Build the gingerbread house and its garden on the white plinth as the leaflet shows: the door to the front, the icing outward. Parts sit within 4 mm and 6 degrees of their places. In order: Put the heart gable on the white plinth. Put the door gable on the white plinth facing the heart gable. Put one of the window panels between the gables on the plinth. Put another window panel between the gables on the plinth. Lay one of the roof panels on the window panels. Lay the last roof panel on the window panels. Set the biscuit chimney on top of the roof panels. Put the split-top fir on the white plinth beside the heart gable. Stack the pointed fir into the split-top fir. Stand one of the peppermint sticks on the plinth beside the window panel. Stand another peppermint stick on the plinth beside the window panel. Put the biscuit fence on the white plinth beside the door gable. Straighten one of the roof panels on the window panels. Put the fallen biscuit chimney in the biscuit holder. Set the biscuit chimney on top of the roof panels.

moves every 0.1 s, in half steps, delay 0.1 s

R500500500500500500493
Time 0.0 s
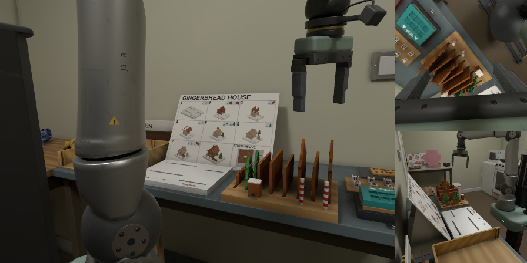C510 R561510378503600509412506453110e475452340

R501502509501496498500
R503504520500490494493
R504506525500482489500
R503506522499474485493
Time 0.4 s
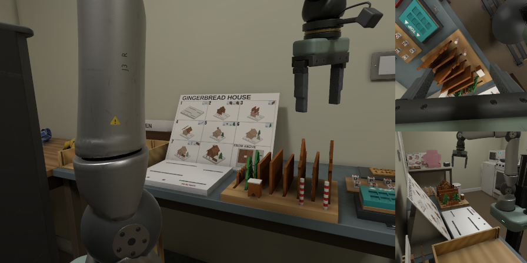C510 R561510382506599509417510446096e475452340

R502504518497470484500
R501504515498468482493
R501506515500468483500
R500506511500470483493
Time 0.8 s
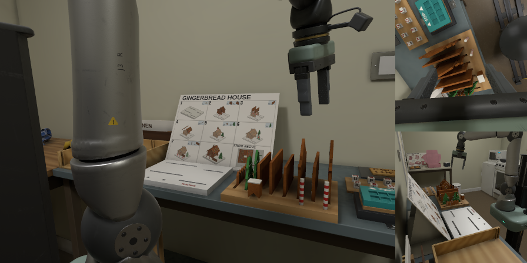C510 R561512386517598511434520427082e471452339

R502506511500470483500
R500504511500468483493
R502506511498468482500
R502506511498468480493
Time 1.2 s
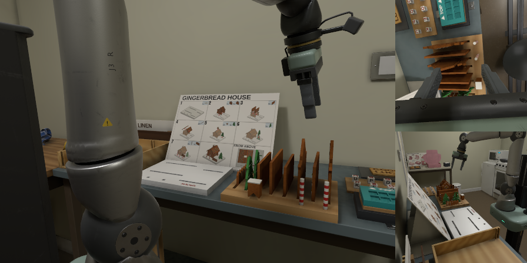C510 R562513388527595515457526414068e467452336

R500506511500470483500
R500504511500470483493
R502504513500468483500
R502506513500468483493
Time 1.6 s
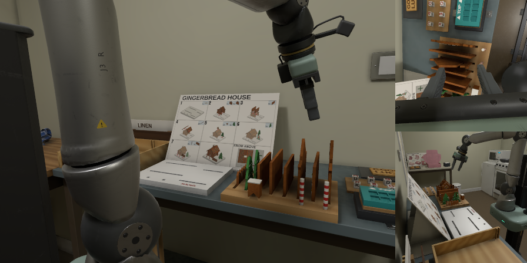C510 R562514391535591523483530406054e463452333

R502508511500470483500
R502506513498470482493
R504506514498468482500
R504508514500468483493
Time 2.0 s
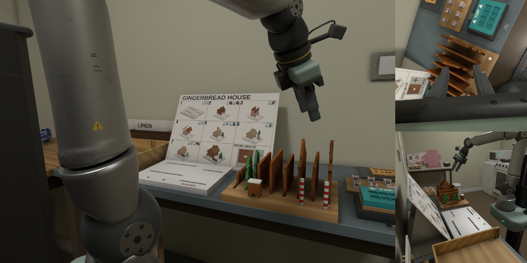C510 R563516394541585532514529405033e462452331

R504506514500468483500
R502508518500468483493
R502508518500470483500
R503510516500470483494
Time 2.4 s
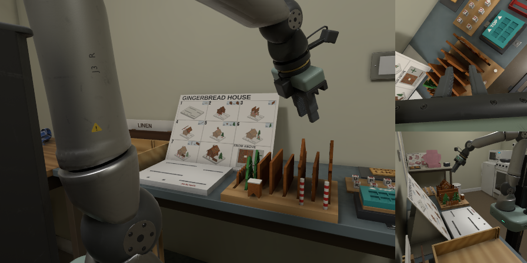C510 R563518398543581541537526411026e462453328

R504510518500468483500
R504510518500468483500
R504512518498470480500
R504512518498468480500
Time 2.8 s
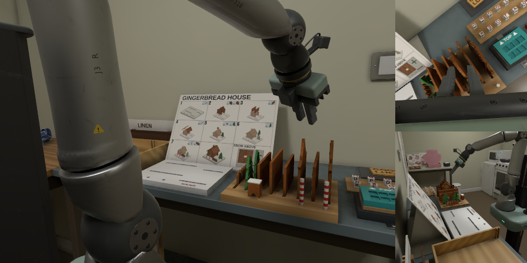C510 R564520402543575551561518423020e464453327

R505514521500468483500
R505516521500468483500
R505518521498468482500
R505522521498468482500
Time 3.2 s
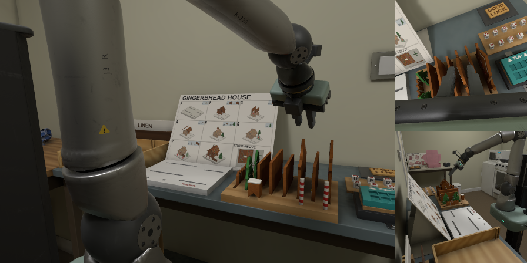C510 R566523406539570560580508440020e470452327

R505524521499474485500
R505524517501484490500
R503516510499492496500
R501506503499496497500
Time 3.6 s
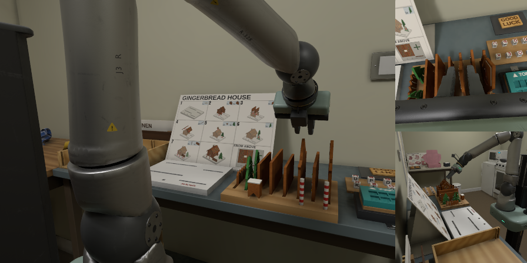C510 R567528410535567565588501452020e474452331

hold
hold
R499502502
R499516504
R499530508
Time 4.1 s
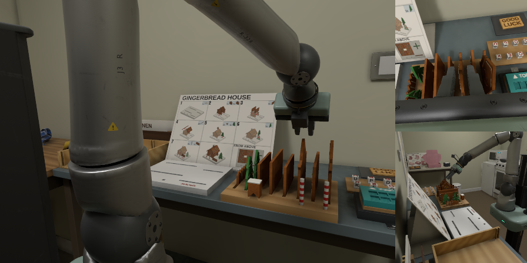C510 R567529410535567565588500452020e475452332

R504536514
R507538515
R507536515
R507530511
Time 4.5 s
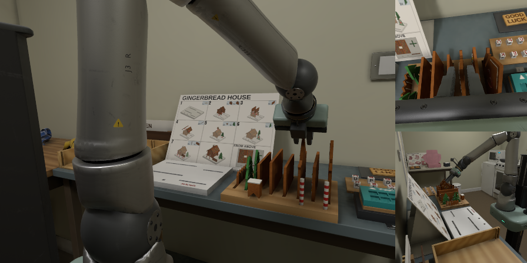C510 R567537413535567565588500452020e478452340

R502516505
hold
hold
R502500501500498500493
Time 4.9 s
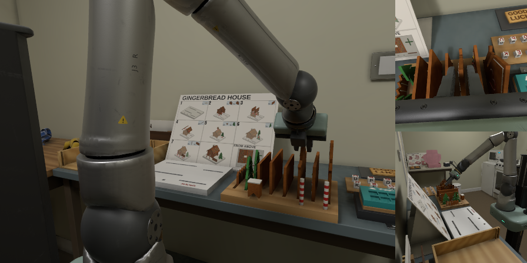C510 R568540414535567565588500452020e478452343

hold
R500500500500500500495
hold
R500500500500500500497
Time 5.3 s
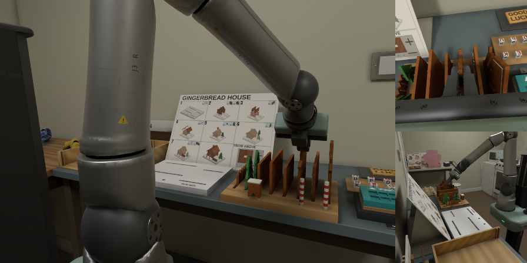C510 R568540414535567566588500453007e479452343

hold
hold
hold
R500486500
R500470500
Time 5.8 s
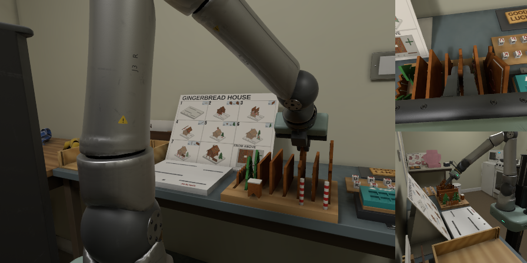C510 R568540414535567566588500453006e478452342

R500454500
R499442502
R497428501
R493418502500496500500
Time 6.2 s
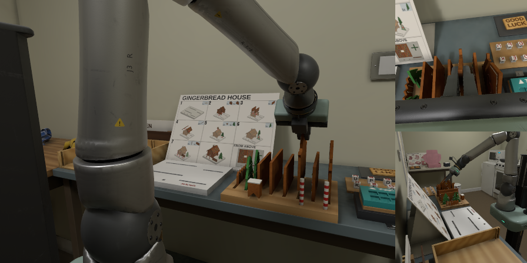C510 R568529414535567566588500453006e475452334

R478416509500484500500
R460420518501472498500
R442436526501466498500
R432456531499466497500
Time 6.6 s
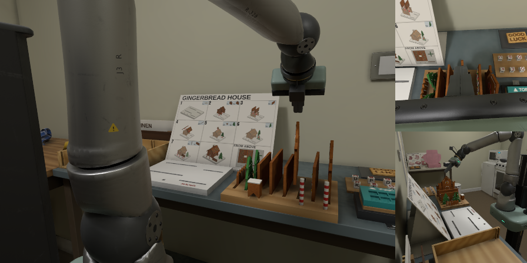C510 R561511417525567570594500467000e472452327

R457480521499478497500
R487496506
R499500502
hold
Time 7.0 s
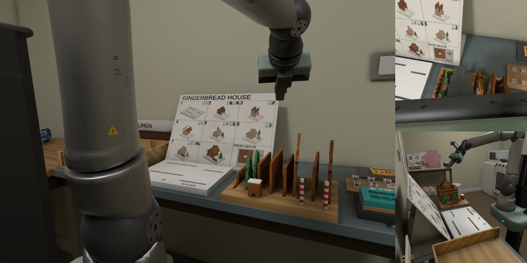C510 R554507420517567572598498479000e472453325

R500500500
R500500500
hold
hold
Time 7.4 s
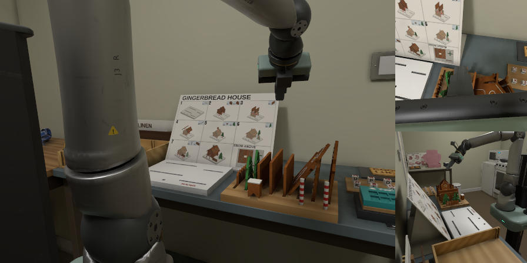C510 R554506420517567572598498479000e472453325

hold
R513506488500500500518
R528514474500502500500
R547528464499508502500
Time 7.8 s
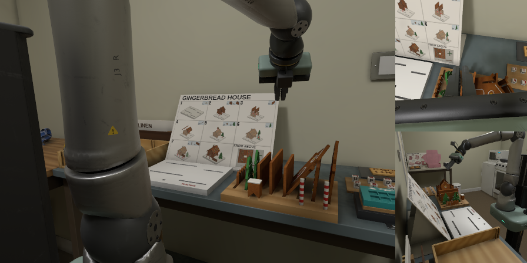C510 R556507419517567572598498479018e473453326

R559542453498512506500
R560554445497516508500
R556560439497520508500
R547566434497520508500
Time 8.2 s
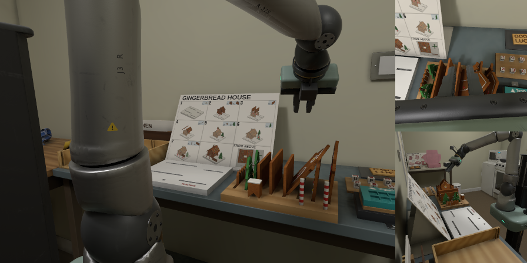C510 R568517408521569570595502469018e476452334

R539570431497520508500
R530570440497518508500
R524568457498514506500
R519554483499510502500
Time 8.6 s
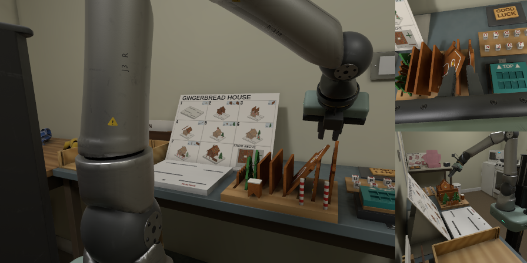C510 R576533394527571565589507456018e481452344

R512536502
R506518506
R501506503
hold
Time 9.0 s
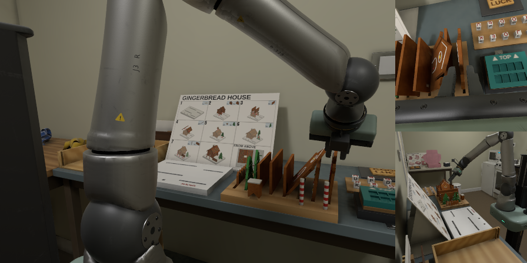C510 R578540394528571564588507453018e483453349

hold
R504508508499500502500
R509516518
R511524523
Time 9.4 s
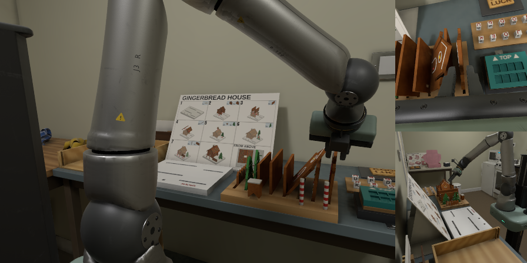C510 R579541395528572564588508453018e485454352

R509526522
R510522520
R507516515
R504510508
